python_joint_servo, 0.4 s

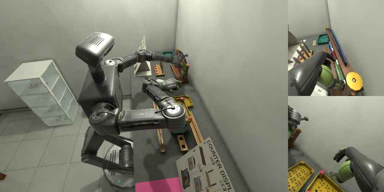R joints 97 13 -100 124 21 -92 102, 459 73 280, 53 14 -83, 81 21 55, 39, tips 15 20 124, 23 74 125, 7 74 125, -10 40 66, -21 39 59. L joints 75 49 -87 60 38 -67 129, 653 520 129, 51 2 -86, 3 -100 0, 47, tips 15 -5 124, 15 -89 125, 6 -45 64, -10 -42 58, -22 -41 53. Torso joints 449. Base. Camera 237 -625 925, 1 72 -69, 99 -9 -8
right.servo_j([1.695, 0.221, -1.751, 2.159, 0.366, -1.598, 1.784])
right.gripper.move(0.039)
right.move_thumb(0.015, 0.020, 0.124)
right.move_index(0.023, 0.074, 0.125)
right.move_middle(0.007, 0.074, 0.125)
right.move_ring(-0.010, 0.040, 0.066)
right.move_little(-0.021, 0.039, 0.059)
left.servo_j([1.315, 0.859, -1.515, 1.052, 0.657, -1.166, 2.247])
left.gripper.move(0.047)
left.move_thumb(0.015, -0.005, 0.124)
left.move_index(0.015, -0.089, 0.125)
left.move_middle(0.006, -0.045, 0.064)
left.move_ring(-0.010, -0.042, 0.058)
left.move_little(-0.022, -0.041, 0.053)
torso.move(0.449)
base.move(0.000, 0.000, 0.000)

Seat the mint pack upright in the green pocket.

right.move_ring(-0.010, 0.040, 0.065)
left.servo_j([1.317, 0.863, -1.510, 1.062, 0.660, -1.175, 2.254])
left.gripper.move(0.052)
left.move_thumb(0.015, -0.001, 0.124)
left.move_index(0.015, -0.092, 0.125)
left.move_ring(-0.011, -0.042, 0.058)
left.move_little(-0.021, -0.041, 0.053)
